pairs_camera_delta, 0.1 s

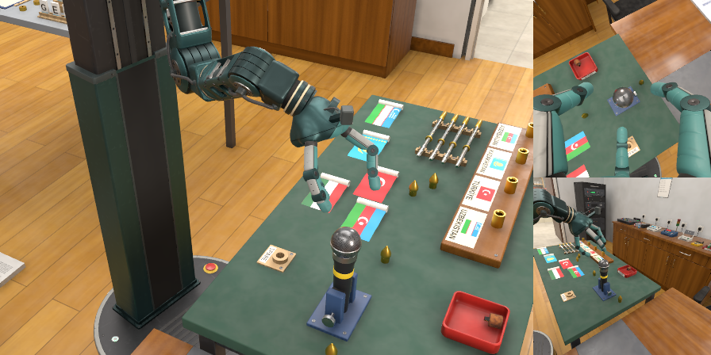R 121 25 1019, 32 94 8, -94 31 10, 95, tips 0 -56 152, 48 28 152, -48 28 152. Camera 870, -1 -81 -58

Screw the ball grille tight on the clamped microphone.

position x=-3 y=-7 z=-2 rotation rx=-2.9 ry=+6.3 rz=-4.3 grip=+1 thumb thumb_x=+0 thumb_y=+0 thumb_z=+0 index index_x=+0 index_y=+0 index_z=+0 middle middle_x=+0 middle_y=+0 middle_z=+0
